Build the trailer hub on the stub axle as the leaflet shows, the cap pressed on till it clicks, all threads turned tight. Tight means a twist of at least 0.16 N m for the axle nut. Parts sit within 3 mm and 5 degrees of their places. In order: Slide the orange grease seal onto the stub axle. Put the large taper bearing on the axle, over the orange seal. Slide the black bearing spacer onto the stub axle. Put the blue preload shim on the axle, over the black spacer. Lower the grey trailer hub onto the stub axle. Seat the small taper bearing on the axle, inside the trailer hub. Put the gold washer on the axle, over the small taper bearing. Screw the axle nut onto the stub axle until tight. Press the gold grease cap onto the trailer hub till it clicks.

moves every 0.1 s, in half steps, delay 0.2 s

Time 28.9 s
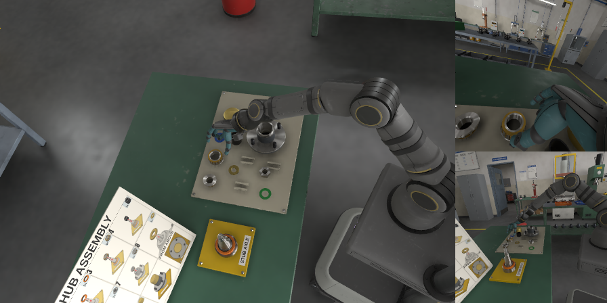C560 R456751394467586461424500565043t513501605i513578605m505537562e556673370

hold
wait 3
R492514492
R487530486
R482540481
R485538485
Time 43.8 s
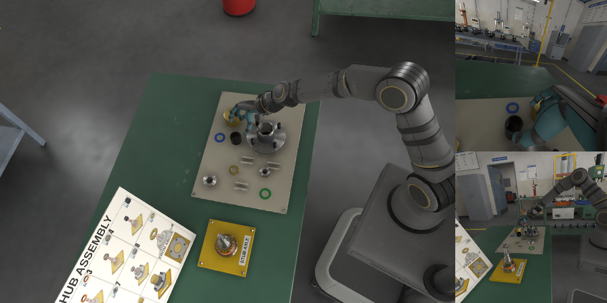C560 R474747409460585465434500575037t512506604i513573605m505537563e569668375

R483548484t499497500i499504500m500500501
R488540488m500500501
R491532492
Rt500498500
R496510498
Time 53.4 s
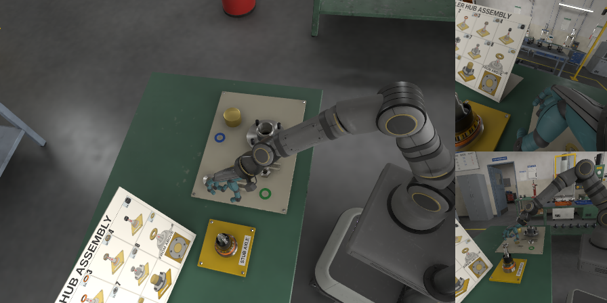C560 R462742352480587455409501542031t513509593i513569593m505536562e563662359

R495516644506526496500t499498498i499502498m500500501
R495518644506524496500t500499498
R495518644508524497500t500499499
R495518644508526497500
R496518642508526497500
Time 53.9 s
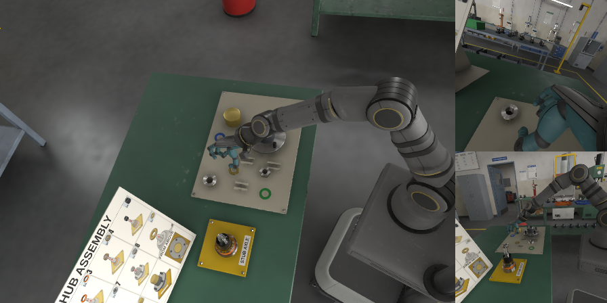C560 R461745381475589462418502558030t513510591i513569591m505537562e560666365

R495520635506526496500
R494526621505524498500
R490536585505518498500
R489544545504514500500
R491536516503508499500
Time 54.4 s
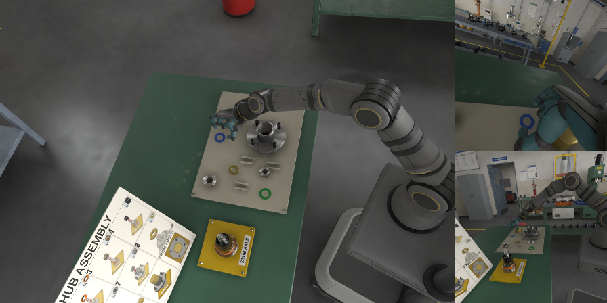C560 R460750408471591470429501571030t513510591i513569591m505537562e554675370

hold
hold
hold
hold
hold
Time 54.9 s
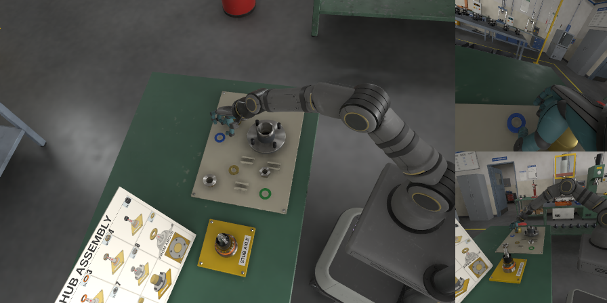C560 R458755411470591472433500574030t513510591i513569591m505537562e551678370

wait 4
R500500500
hold
hold
R496516494
R489532489
R487540486
R488540488
R491532490
R494528493
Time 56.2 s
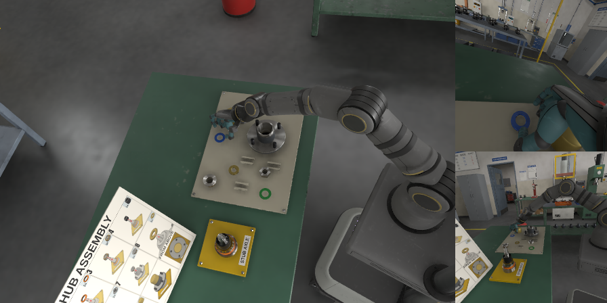C560 R457760410470591472433500574030t513510591i513569591m505537562e549680370

R497518497
hold
Rt499500500
hold
hold
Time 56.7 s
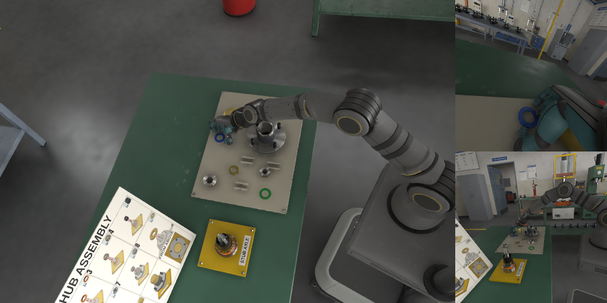C560 R456764409470591472433500574030t513510591i513569591m505537562e548682371

Rt500506499i501495500
hold
Rt500506500i500495501
Ri500495500
Ri500495500
R500502500i500495500
Rt499496500i500495500
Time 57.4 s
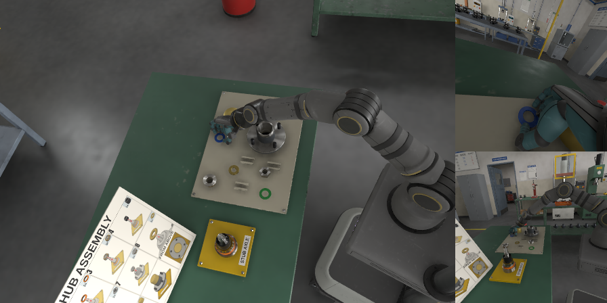C560 R456764409470591473433500574020t514516590i514562591m505537562e548682371

Rt499499500i500499500
Rt500503499i501498499m500500498
R501504498i500499499m500500497
Rt500505499i500497499
R500502500i500495499m500500497
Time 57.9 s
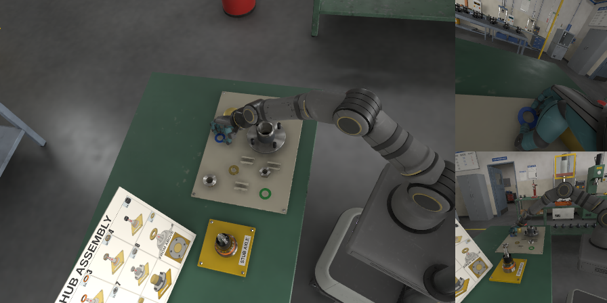C560 R456764409470591472433500574019t514516590i514560591m505537560e548682371

hold
Rm500500497
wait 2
R500492500m500500498
R500480500500498500500
R500460496500496500500
R501442487500490500500t500501500i501496499
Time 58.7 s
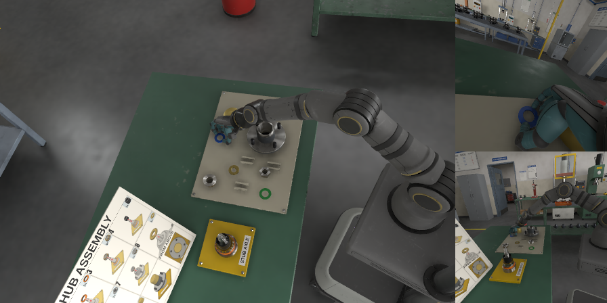C560 R456764408470591472433500574019t514517591i514560592m505537555e548682371

R504438454500484500500m500500501
R507440418500480500500m500500502
R507444386500476500500t499501499i500497499
R507448371500476500500
R510452365500474500500
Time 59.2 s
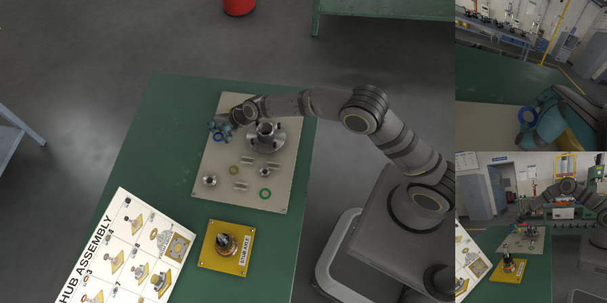C560 R456754401473591470427500568019t514517591i514560592m505537556e552674366

R510454365498474499500
R510454363498472499500
R509452362498474499500
R509452362500474500500
R509452362500474500500
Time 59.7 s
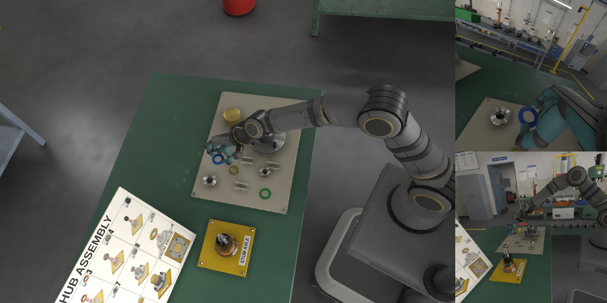C560 R458744374478591466416500554019t514517591i514560592m505537556e558664357

R510454365500474500500
R510454365498472499500
R509456362498474499500
R509462362498474499500
R508474369500478500500
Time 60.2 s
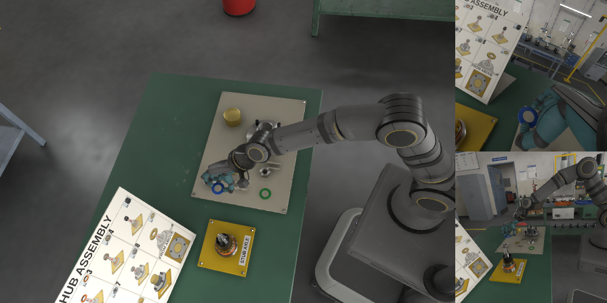C560 R459735346485591463407500538019t514517591i514560592m505537556e562659348

R509488378500482500500
R508500399500486500500
R505508422500490500500
R505508452
hold
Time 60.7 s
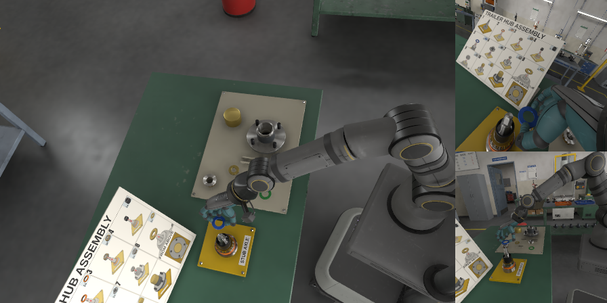C560 R461731322490592461403500525019t514517591i514560592m505537556e563658341

hold
hold
R499498502
hold
hold
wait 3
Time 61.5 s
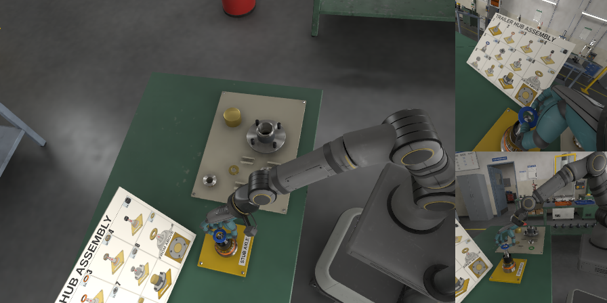C560 R461732317491592461403500524019t514517591i514560592m505537556e563658339

R501504503494500499500
R500510504487500499500
R500520504
R500528504
R501532503
R501532503
R500522500
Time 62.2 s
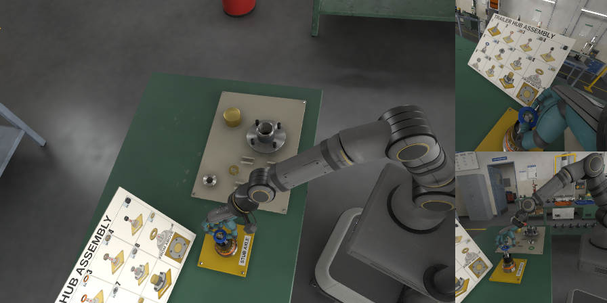C560 R461735317491589456403502523019t514517591i514560592m505537556e561659343

R499514497
R501508498
R504504502
hold
R504500506
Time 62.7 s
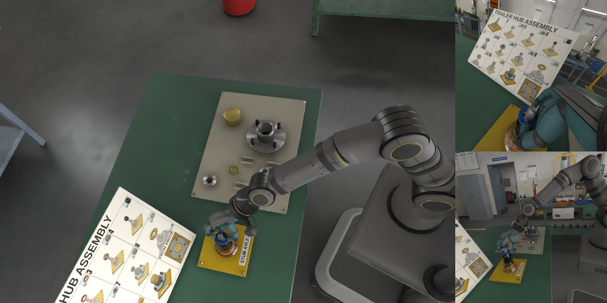C560 R461739317491589456403502523019t513517591i514560592m505537556e559660343

R501500507
R499502506
R496500505
R496500500
R496500498
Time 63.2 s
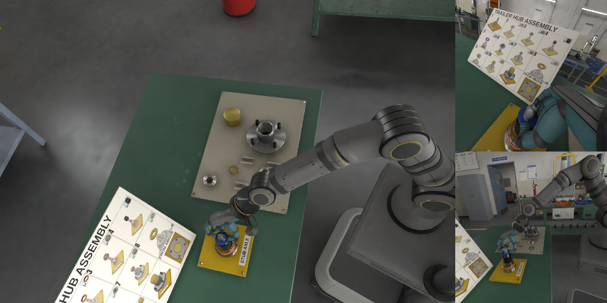C560 R461740317491589456403502523019t513517591i514560592m505537556e559660344

R500500496
R502500496
R505500498t501502499
R506500502m500500501
R504500506
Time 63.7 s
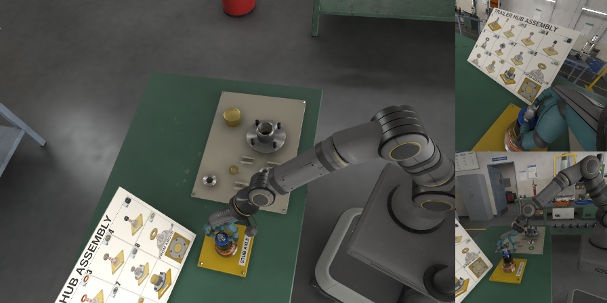C560 R461740317491589456403502524019t513516591i514560592m505537556e559660343

R501502507
R499502508t500501500
R498502504
R498504499
R499508497
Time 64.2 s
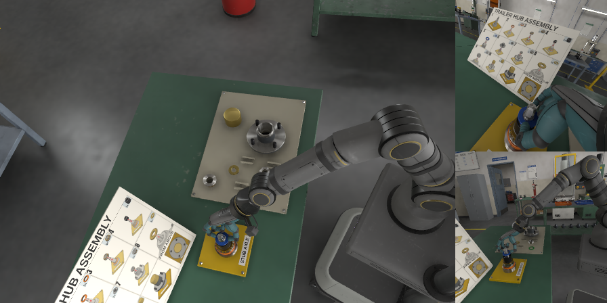C560 R461741317491589456403502523019t514517591i514560592m505537557e559660344

R500512500
R500514500
R501514503
hold
hold
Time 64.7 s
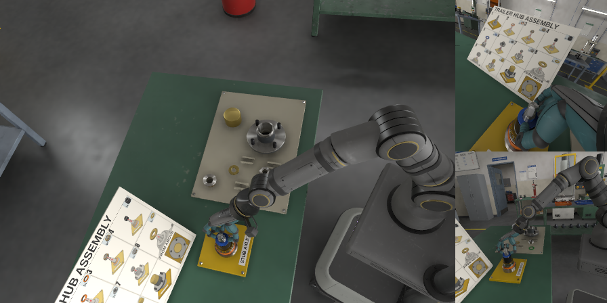C560 R461743317491589456403502524019t514517591i514560592m505537557e558661344

hold
hold
Rt500501499i500498499
Rt499500500i500499500
Rt500499500i500501500
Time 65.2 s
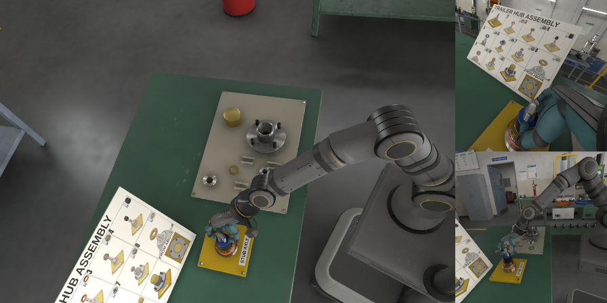C560 R461743317491589456403502523019t514517591i514560592m505537557e558661345

Rt500498500i500502500
Rt500497500i500504500
Rt499495500i499507500m500500503
Rm500500504
hold
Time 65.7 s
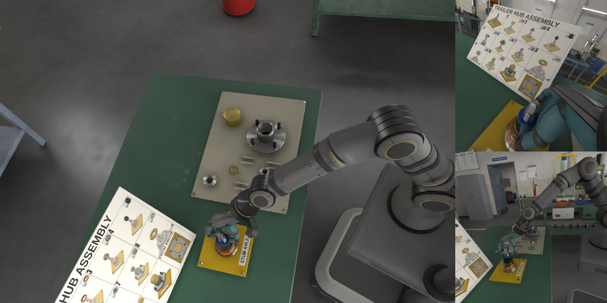C560 R461743317491589456403502523023t514514591i514563592m505537557e558661345

Rm500500502
hold
Rm500500501
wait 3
R503480514497500501500t500496502i500505503
R508464532497502501500t500491508i500510510
R521456563497502503500t500490510i500510510
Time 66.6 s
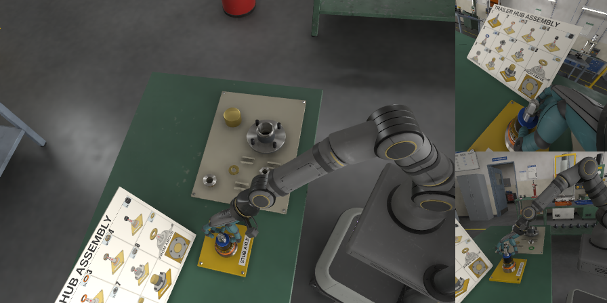C560 R461743317491589456403502523030t513510592i513569593m505537562e558661345

R531462589497502503500
R541476613495504502500i500502502
R547486624t500498502
R549492630493504501500t500499501
R551496630
